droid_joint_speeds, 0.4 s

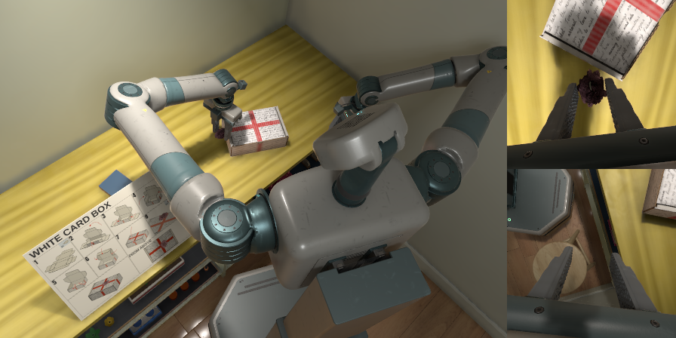R joints 98 58 -125 131 78 -55 -17, 434 -252 163, -1 21 -98, 100 0 -1, 57. L joints 85 23 -111 94 84 -68 17, 602 97 107, 0 0 -100, -82 -57 0, 41. Torso joints 849. Base. Camera -229 350 1367, 45 -22 -86, -30 -95 8

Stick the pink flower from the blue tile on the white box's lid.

[0.02, 0.00, 0.01, 0.01, 0.02, -0.01, 0.00, 0.56, -0.05, -0.51, 0.11, -0.48, 0.12, -0.09, 0.01, 0.69, -0.008, 0.000, 0.000, 0.000]
